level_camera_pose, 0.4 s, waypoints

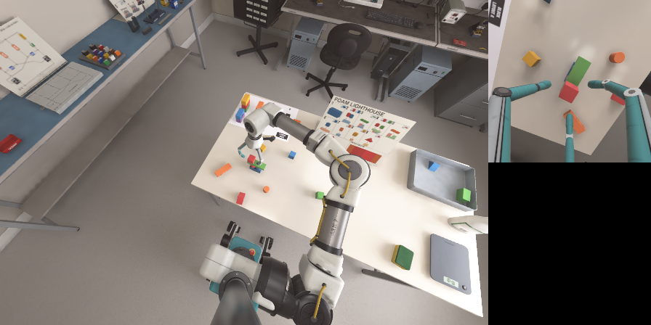R 45 838 420, 0 100 0, -48 0 -88, 82, tips 0 -48 200, 41 24 200, -41 23 199. Camera 987, 0 91 41, 100 0 0
R511710355500600500452500412082t500500500i500500500m500500500

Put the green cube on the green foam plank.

R544706339500600500420500440088t500497500i503502500m497502500
